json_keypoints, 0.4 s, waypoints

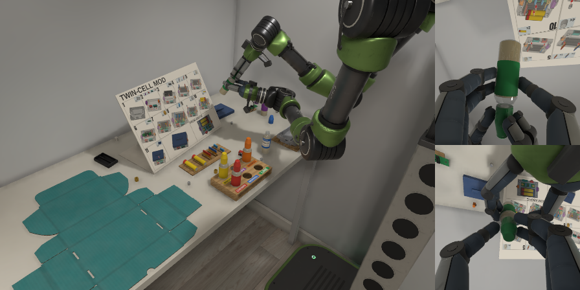R 614 -23 1083, 47 17 -87, -37 93 -2, 21, tips 0 -20 145, 12 18 147, -12 18 146. L 638 -10 1039, 99 -10 -3, 10 96 24, 24, tips 0 21 145, 12 -21 146, -12 -20 146. Base. Camera -121 891 1545, 55 -61 -57, -73 -69 3
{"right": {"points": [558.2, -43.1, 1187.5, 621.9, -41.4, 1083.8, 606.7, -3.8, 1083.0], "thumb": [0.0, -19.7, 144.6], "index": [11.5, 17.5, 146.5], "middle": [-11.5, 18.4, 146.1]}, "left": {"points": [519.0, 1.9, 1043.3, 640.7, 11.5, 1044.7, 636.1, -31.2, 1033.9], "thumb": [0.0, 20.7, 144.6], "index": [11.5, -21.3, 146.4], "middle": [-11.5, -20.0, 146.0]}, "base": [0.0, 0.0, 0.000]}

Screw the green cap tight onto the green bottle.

{"right": {"points": [556.8, -41.2, 1189.6, 635.0, -24.6, 1096.7, 590.9, -17.7, 1074.2], "thumb": [0.0, -23.8, 145.6], "index": [11.5, 22.8, 146.5], "middle": [-11.5, 23.1, 146.1]}, "left": {"points": [537.7, 53.5, 1064.4, 645.4, 1.6, 1046.6, 628.8, -19.8, 1033.4], "thumb": [0.0, 2.3, 137.3], "index": [11.5, -4.8, 140.4], "middle": [-11.5, -3.0, 139.0]}, "base": [-0.1, -0.5, 0.000]}
